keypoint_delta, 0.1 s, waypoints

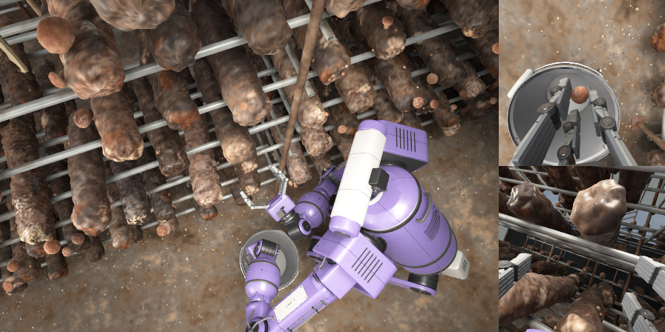R 34 1237 383, -65 -36 67, 75 -15 64, 128. L 25 1667 154, -22 98 0, -49 -11 87, 20. Camera 2047, 1 94 33, 100 -1 0

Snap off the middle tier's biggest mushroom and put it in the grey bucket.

R500500500 L516554500500500495495499503
